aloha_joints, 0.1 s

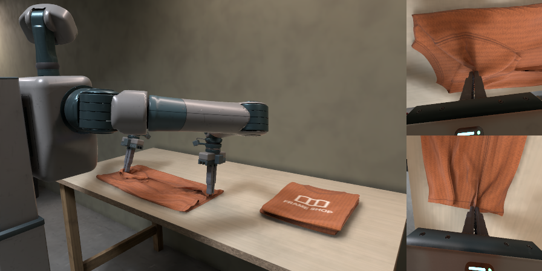R joints 83 41 -101 102 -91 80 -28, 559 -218 36, -14 0 -99, 99 -1 -14, 3. L joints 86 47 -106 98 101 -86 -132, 520 305 47, -36 0 -93, -1 -100 0, 4. Torso joints 710. Base. Camera -355 -938 503, 76 62 -19, 63 -78 -3
[1.506, 0.827, -1.841, 1.703, 1.761, -1.497, -2.305, 0.03, 1.452, 0.712, -1.756, 1.782, -1.594, 1.395, -0.488, 0.02, 0.710, 0.000, 0.000, 0.000]

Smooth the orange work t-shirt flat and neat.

[1.498, 0.865, -1.844, 1.793, 1.652, -1.415, -2.240, 0.04, 1.440, 0.709, -1.759, 1.776, -1.604, 1.386, -0.489, 0.04, 0.710, 0.000, 0.000, 0.000]
